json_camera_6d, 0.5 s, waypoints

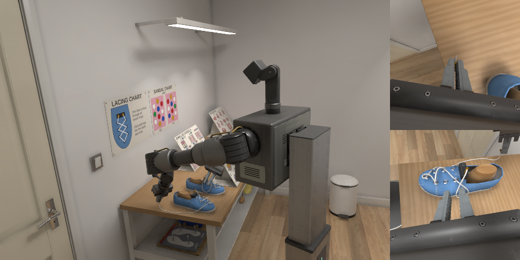R 71 312 1669, -49 81 -34, -86 -37 36, 16. L -212 407 1640, -29 78 55, 81 -10 58, 5. Base. Camera 852, -7 -96 -25
{"right": {"position": [0.071, 0.312, 1.669], "rotation": [-0.166, -0.465, -0.870, -0.858, -0.367, 0.360], "gripper": 0.016}, "left": {"position": [-0.212, 0.407, 1.640], "rotation": [-0.509, -0.612, 0.606, 0.810, -0.101, 0.578], "gripper": 0.005}, "base": [0.000, 0.000, 0.000]}

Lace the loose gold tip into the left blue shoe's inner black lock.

{"right": {"position": [0.058, 0.356, 1.590], "rotation": [-0.209, -0.614, -0.761, -0.878, -0.225, 0.422], "gripper": 0.016}, "left": {"position": [-0.110, 0.418, 1.518], "rotation": [0.000, -0.414, 0.910, 0.996, 0.078, 0.035], "gripper": 0.000}, "base": [0.000, 0.000, 0.001]}
